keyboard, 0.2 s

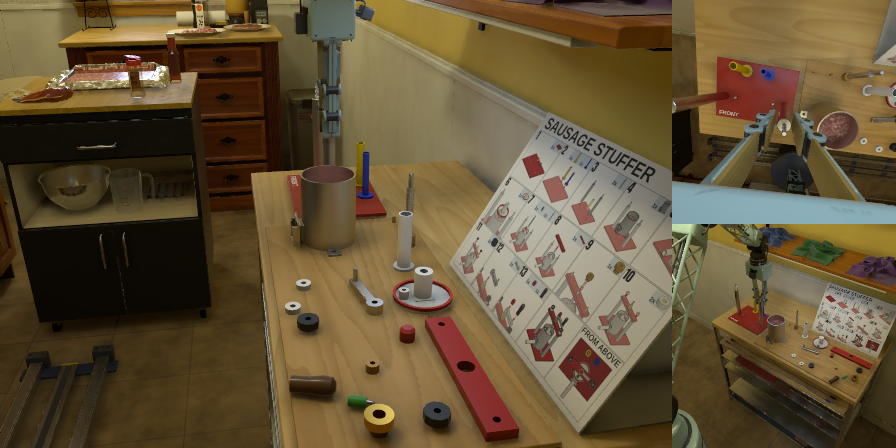R -15 311 1180, 0 100 0, 17 0 -99, 33. Base. Camera 1378, 0 41 91, 100 1 0

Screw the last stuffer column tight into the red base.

-
